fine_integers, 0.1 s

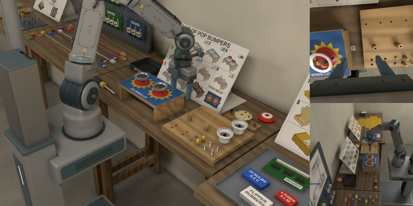R 413 -169 114, 0 1 -100, -1 -100 -1, 72. Base. Camera -474 -1009 821, 56 63 -53, 75 -66 1
41274,-16853,11372,-31360,162,11,7220,0,0,0

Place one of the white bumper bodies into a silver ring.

41327,-22361,11481,-31413,169,13,7220,-2,3,2
